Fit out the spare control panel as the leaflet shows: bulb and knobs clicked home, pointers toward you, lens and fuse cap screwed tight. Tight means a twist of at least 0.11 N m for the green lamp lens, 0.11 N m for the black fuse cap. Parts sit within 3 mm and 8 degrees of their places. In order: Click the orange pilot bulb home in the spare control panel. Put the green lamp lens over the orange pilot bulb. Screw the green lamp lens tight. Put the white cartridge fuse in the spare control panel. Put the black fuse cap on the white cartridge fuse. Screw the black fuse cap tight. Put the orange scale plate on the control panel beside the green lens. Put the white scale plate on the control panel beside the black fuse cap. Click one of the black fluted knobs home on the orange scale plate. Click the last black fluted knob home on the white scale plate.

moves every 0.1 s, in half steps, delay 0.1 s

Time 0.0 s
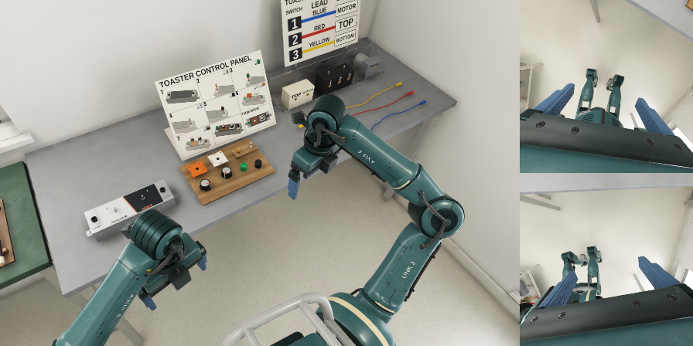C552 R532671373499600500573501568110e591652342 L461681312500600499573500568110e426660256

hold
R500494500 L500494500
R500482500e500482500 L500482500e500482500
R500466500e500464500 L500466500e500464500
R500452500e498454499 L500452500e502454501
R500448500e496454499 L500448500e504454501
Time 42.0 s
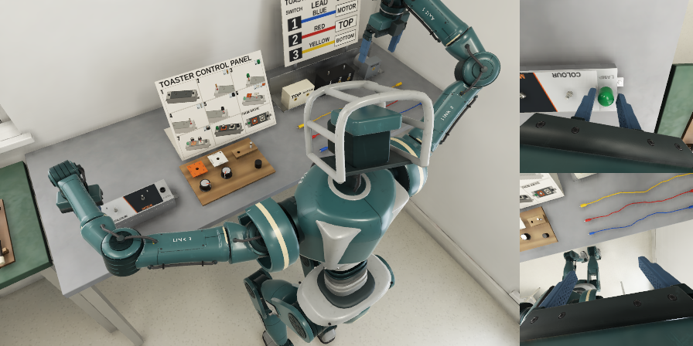C552 R590653482499600500586501552110e640634439 L376742387500600500412500452037e428684332

L500500500500396500500
L500500500500396500500e503494499
L500500500500396500500
L499498502502398501500
L500500500500398500500
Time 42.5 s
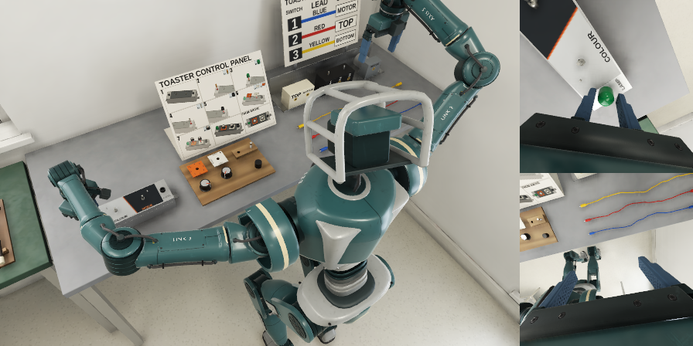C552 R590653482499600500586501552110e640634439 L376742387500600500490500401037e428684332

L500500500500396500500
L500500500500396500500e499496502
L500500500500396500500
L500500500502396501500
L500500500502396501500
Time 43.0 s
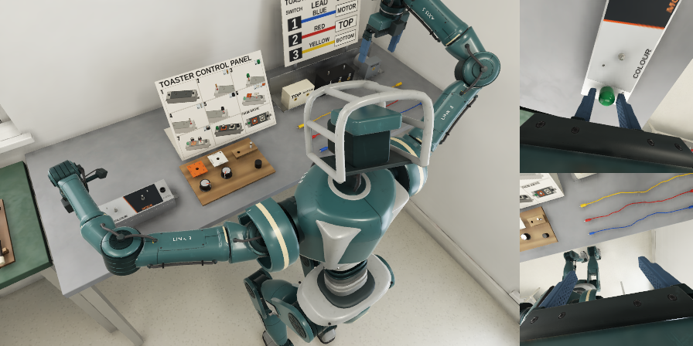C552 R590653482499600500586501552110e640634439 L376742387500600500577500436037e428683332

L500500500501396498500e501494503
L500500500501396498500
L500500500500404500500
L500500500500440500500
hold
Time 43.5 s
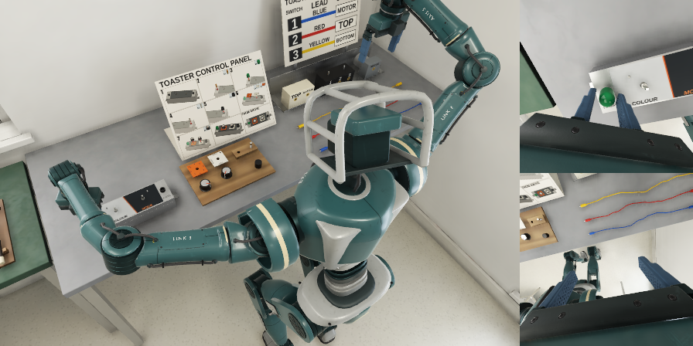C552 R590653482499600500586501552110e640634439 L376742387500600500597500524037e428683332

hold
L500500500500500500463
hold
hold
hold
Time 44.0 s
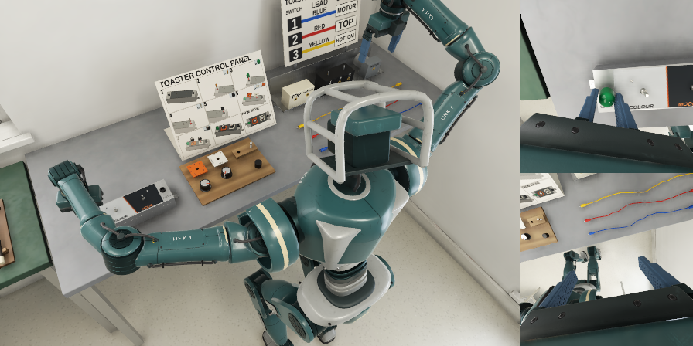C552 R590653482499600500586501552110e640634439 L376742387500600500597500525026e428683332

L498500499500508500500
L498500499500544500500
L498500499500582500500
L498500499499602502500
L498500499499606502500e500496500
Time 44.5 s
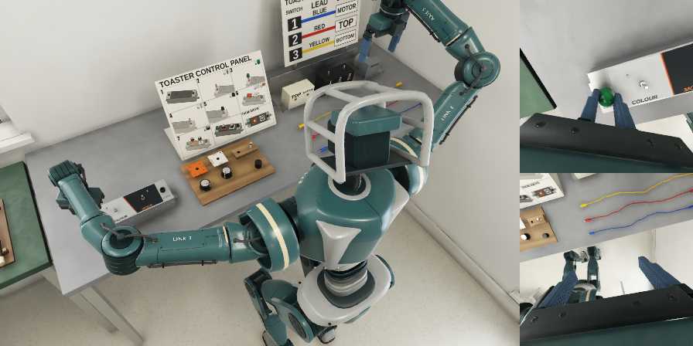C552 R590653482499600500586501552110e640634439 L376742387500600500597500475026e428684332

L498500499499606502500
L498500499499604502500
L498500499499606502500
L496500499499606502500
L496500499499604502500
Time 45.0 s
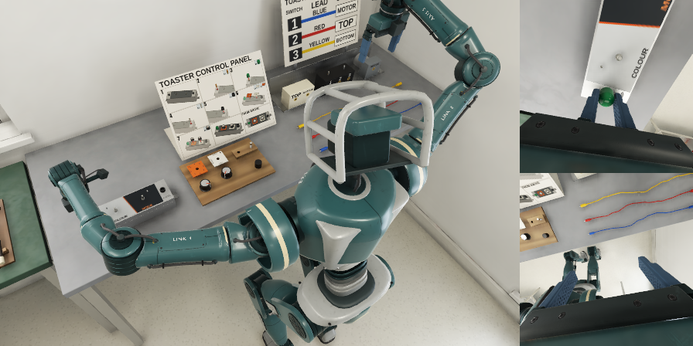C552 R590653482499600500586501552110e640634439 L376742387501600500541500409026e428684332

L496500499499604502500e499496502
L496500499499604502500
L497500501499604502500
L497500501499606502500
L497500501499606502500
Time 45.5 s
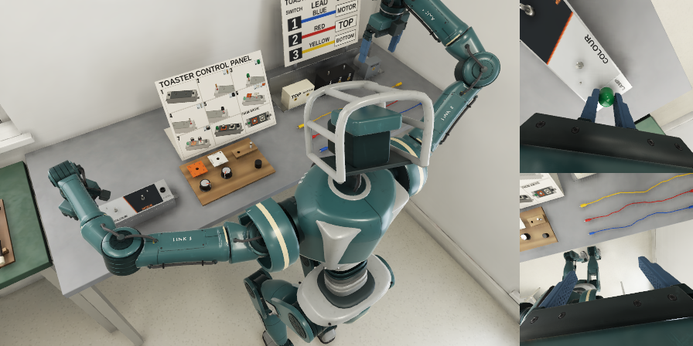C552 R590653482499600500586501552110e640634439 L376742386501600500448500415026e428684332

L497500501499604502500
L497500501501604503500e501496498
L497500501501606503500
L497500501499600502500
L497500501499576502500
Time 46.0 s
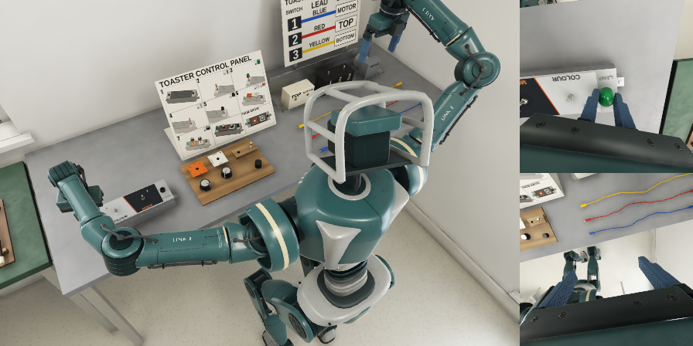C552 R590653482499600500586501552110e640634439 L376742386501600500400501505026e428684332

L497500501501550503500
L497500501501538503500
L499500502499534502500
L499500502499534502500
L499500502501540503500
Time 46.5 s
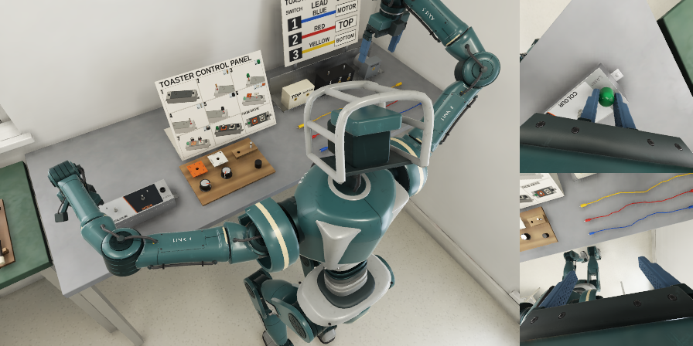C552 R590653482499600500586501552110e640634439 L376742386501600500410501543026e428684332

L499500502502564501500
L499500502499588502500
L499500502499602502500e500496500
L499500502500600500500
L500500500500576500500
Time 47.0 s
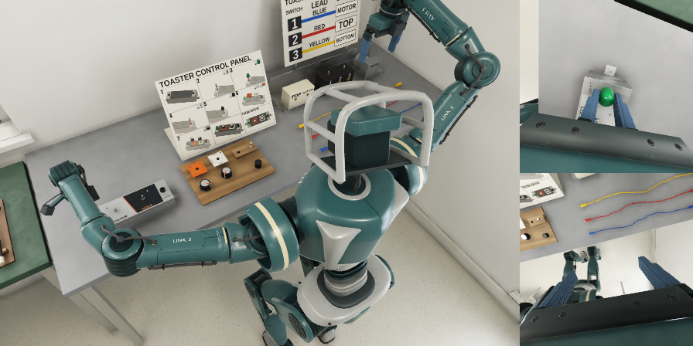C552 R590653482499600500586501552110e640634439 L376742387500600500467500594026e428684332

L500500500500550500500
L500500500500536500500
L500500500500534500500
L500500500500534500500
L500500500500540500500
